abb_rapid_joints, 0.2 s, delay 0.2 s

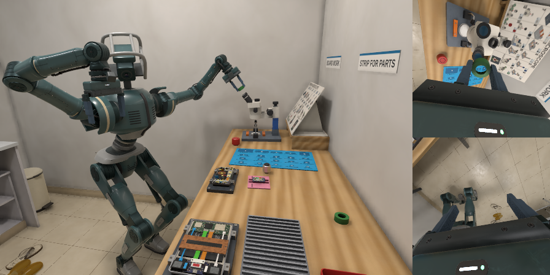R joints -2 126 28 106 -48 100 -150, 336 -343 332, 0 0 -100, 0 -100 0, 110. L joints 135 89 -92 95 -103 102 -67, 395 574 342, 53 23 -82, 75 32 57, 38. Torso joints 263. Base. Camera 1073 -823 484, -54 79 -29, 83 55 -5
T_ROB_R: MoveAbsJ [-2.0,125.8,27.8,106.1,-48.1,99.9,-150.4], vmax, fine, tool0;
T_ROB_R: g_MoveTo 110.0;
T_ROB_L: MoveAbsJ [135.1,89.0,-91.5,95.4,-102.5,102.1,-67.2], vmax, fine, tool0;
T_ROB_L: g_MoveTo 38.3;
Set_torso [262.6];
Set_base [0.0,0.0,0.0];

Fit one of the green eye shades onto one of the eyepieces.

T_ROB_L: MoveAbsJ [133.7,92.7,-91.9,99.1,-103.5,99.2,-66.7], vmax, fine, tool0;
T_ROB_L: g_MoveTo 0.1;
Set_base [0.2,0.0,0.0];
